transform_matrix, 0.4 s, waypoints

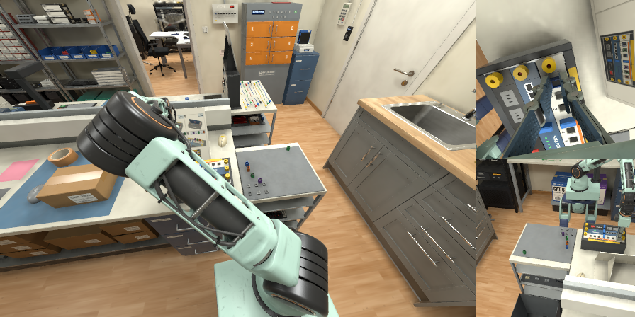R 529 274 127, 0 0 -100, 100 -8 0, 16. Base. Camera -2 119 676, 67 -14 -72, -21 -98 0
matrix: 0.076 0.997 -0.001 0.529 0.997 -0.076 -0.003 0.274 -0.003 0.000 -1.000 0.127; gripper: 0.016
base: 0.000 0.000 0.000

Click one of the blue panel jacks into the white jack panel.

matrix: 0.085 0.996 0.002 0.529 0.996 -0.085 -0.004 0.274 -0.004 0.003 -1.000 0.128; gripper: 0.031
